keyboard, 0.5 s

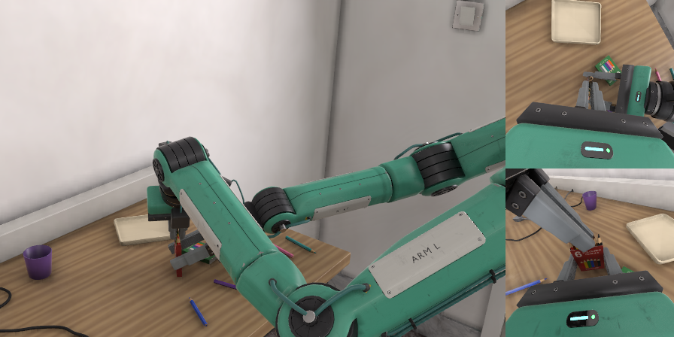R -124 612 1003, -89 41 -18, -20 0 98, 49. L -122 561 1003, -9 89 46, 98 0 19, 6. Camera 1448, 2 39 92, 100 -4 0

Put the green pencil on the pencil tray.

R> x4 L> d1 r32 x1
